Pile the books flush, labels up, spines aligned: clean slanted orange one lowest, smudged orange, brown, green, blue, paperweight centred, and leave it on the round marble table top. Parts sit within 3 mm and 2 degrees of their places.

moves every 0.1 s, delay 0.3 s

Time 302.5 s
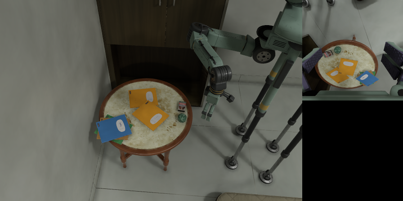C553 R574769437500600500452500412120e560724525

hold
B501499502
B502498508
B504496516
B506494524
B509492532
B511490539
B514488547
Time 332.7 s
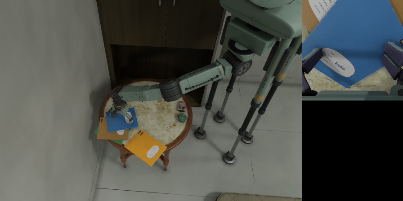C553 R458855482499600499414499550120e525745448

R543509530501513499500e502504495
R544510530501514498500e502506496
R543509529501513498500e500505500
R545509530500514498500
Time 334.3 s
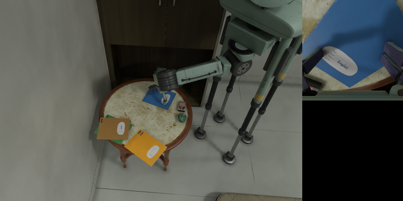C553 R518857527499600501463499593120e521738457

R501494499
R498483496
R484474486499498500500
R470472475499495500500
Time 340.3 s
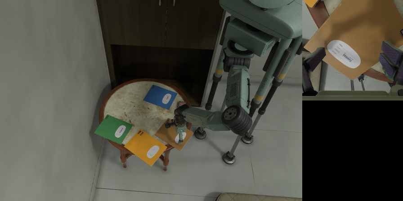C553 R542850452494599509479490597109e589732397

R519496487521490513500
R516498487520491512484
R516501488520491513500e599567544
R515501491521491514486
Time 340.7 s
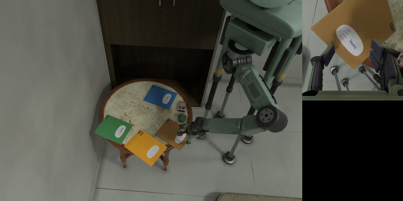C553 R550847446475590534472459587073e624730397

R513503491521491514500
R512506491521492513488
R511509492521491513500
R510510493520491513488
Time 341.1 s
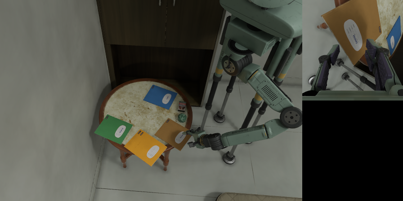C553 R557847441453571553471431567054e657750412

R509512494520491513500
R508513494520491513489
R507514494520491513500
R504513496520492512491
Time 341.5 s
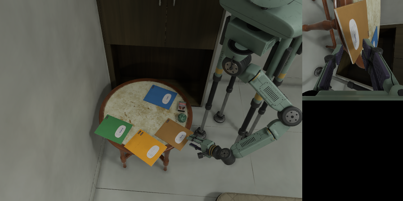C553 R561851438435543563480411540039e668771430

R495512503518492511500
R486510510515493509495
R480507515509496505500
R480503514
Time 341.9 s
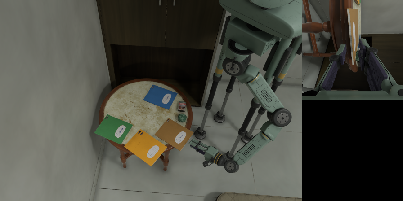C553 R564856436422512562494401511026e665788441

R487500509
R496500504
R500500501500500500500
hold
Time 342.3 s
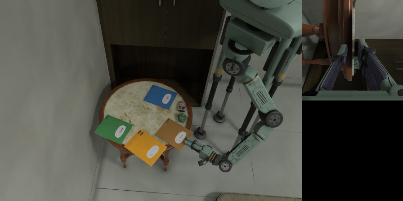C553 R556858441419500558500400500023e659797446

R500500499500500500492
R501501499
R502501499500500500479
R501500499
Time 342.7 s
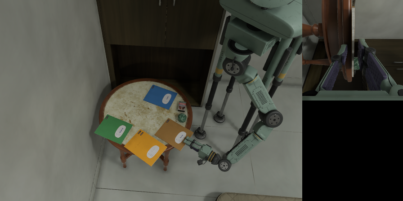C553 R556858442419500558500400500023e659798447

hold
hold
hold
hold
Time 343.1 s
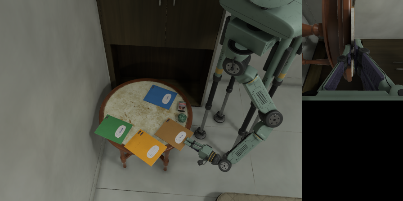C553 R556858442419500558500400500005e659798447

R499498499
R494486495
R486474489e503493493
R473477480500501500500e489499484
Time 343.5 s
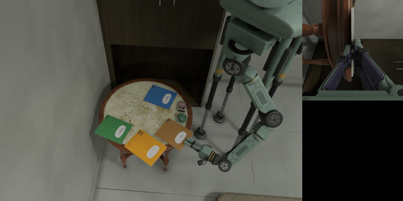C553 R556858442419500559500400500004e659798446

R462490472
R456498468501501501500
R455500467500501500500
R454500467
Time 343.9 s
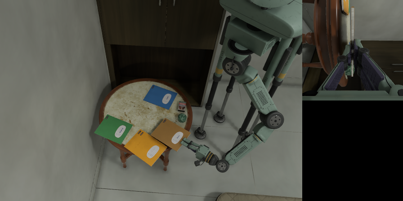C553 R548850436420501559499400501004e659796443

R455501467500500500500
R459503470
R465506474500500500500
R478512484
